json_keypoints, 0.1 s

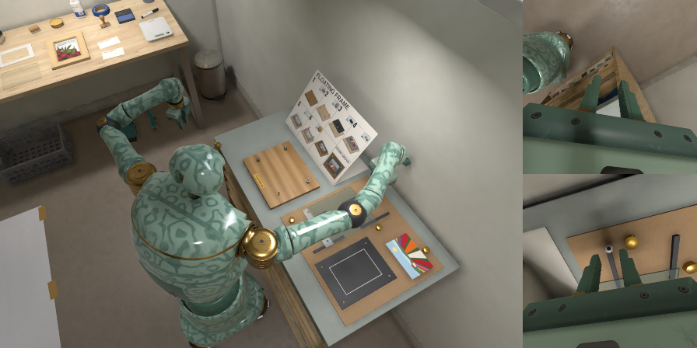R 631 -462 61, -1 1 -100, -54 -84 0, 29. L 452 389 125, 1 0 -100, 98 18 1, 28. Base. Camera -185 -437 1201, 46 30 -84, 52 -85 -2
{"right": {"points": [632.6, -462.7, 181.5, 644.5, -441.2, 61.5, 618.2, -482.4, 61.4]}, "left": {"points": [450.9, 389.3, 245.3, 475.5, 393.1, 125.5, 428.6, 384.7, 125.1]}, "base": [0.0, 0.0, 0.000]}

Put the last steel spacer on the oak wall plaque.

{"right": {"points": [633.6, -462.5, 178.1, 645.6, -441.2, 58.1, 619.4, -482.5, 58.1]}, "left": {"points": [450.9, 389.4, 245.2, 475.4, 393.1, 125.4, 428.5, 384.8, 125.0]}, "base": [0.2, 0.1, 0.000]}
